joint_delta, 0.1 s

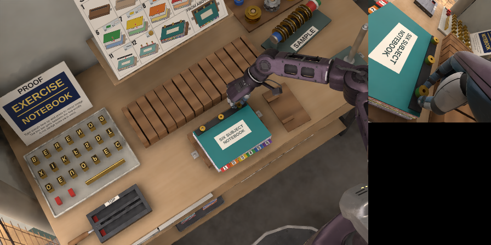R joints 75 43 -92 69 118 -52 -61, 562 -166 87, 0 2 -100, 30 95 2, 5, tips 11 26 104, 14 50 105, 6 38 58, -8 35 52, -18 34 47. Torso joints 688. Base. Camera 140 264 1413, 34 -18 -92, -64 -76 -9

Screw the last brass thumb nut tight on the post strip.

R500500500502500501501506t502495500i498505500m500500500r500500500l500500500 B500500500
